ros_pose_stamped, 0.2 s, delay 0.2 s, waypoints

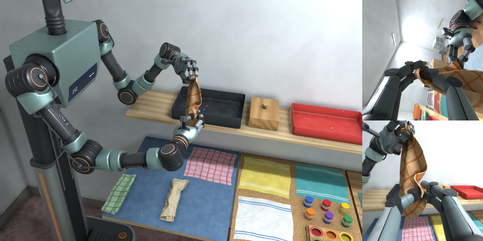R 587 -9 1304, 17 98 11, 98 -18 12, 0, tips 0 -7 146, 12 4 148, -12 2 147. L 549 64 1428, 59 -81 -2, -18 -11 -98, 0, tips 0 5 143, 12 -7 146, -12 -7 146. Base. Camera 754 -1015 1975, -18 80 -56, 97 23 2
right_pose: {position: {x: 0.5870, y: -0.0091, z: 1.3035}, orientation: {x: -0.484, y: -0.461, z: -0.596, w: 0.445}}
right_gripper: {position: 0.0000}
right_thumb: {thumb_x: 0.0000, thumb_y: -0.0070, thumb_z: 0.1462}
right_index: {index_x: 0.0115, index_y: 0.0041, index_z: 0.1477}
right_middle: {middle_x: -0.0115, middle_y: 0.0017, middle_z: 0.1465}
left_pose: {position: {x: 0.5490, y: 0.0641, z: 1.4279}, orientation: {x: -0.293, y: 0.652, z: -0.684, w: 0.146}}
left_gripper: {position: 0.0000}
left_thumb: {thumb_x: 0.0000, thumb_y: 0.0052, thumb_z: 0.1427}
left_index: {index_x: 0.0115, index_y: -0.0067, index_z: 0.1456}
left_middle: {middle_x: -0.0115, middle_y: -0.0074, middle_z: 0.1456}
base: {forward: 0.0000, left: 0.0000, turn_left: 0.000}

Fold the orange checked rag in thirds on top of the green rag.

right_pose: {position: {x: 0.5855, y: -0.0164, z: 1.3134}, orientation: {x: -0.480, y: -0.486, z: -0.592, w: 0.427}}
right_gripper: {position: 0.0004}
right_thumb: {thumb_x: 0.0000, thumb_y: 0.0112, thumb_z: 0.1362}
right_index: {index_x: 0.0115, index_y: -0.0119, index_z: 0.1397}
right_middle: {middle_x: -0.0115, middle_y: -0.0108, middle_z: 0.1400}
left_pose: {position: {x: 0.5506, y: 0.0691, z: 1.4230}, orientation: {x: -0.308, y: 0.643, z: -0.692, w: 0.111}}
left_thumb: {thumb_x: 0.0000, thumb_y: -0.0040, thumb_z: 0.1385}
left_index: {index_x: 0.0115, index_y: 0.0037, index_z: 0.1407}
left_middle: {middle_x: -0.0115, middle_y: 0.0014, middle_z: 0.1420}
base: {forward: -0.0007, left: -0.0005, turn_left: -0.001}
